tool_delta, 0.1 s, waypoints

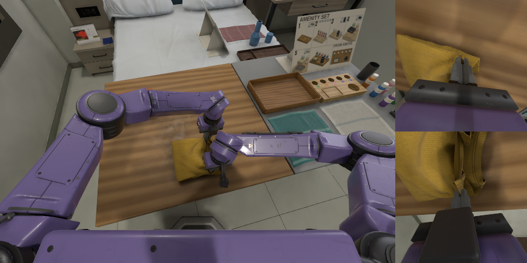R 58 631 238, -12 99 6, 96 10 25, 4. L 41 632 380, -9 100 -3, 96 10 25, 5. Base. Head 0 57. Camera 677, 0 84 54, 100 0 0

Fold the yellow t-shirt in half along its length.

R499501510490501499499 L500500509490499500497 B500500500 E496495
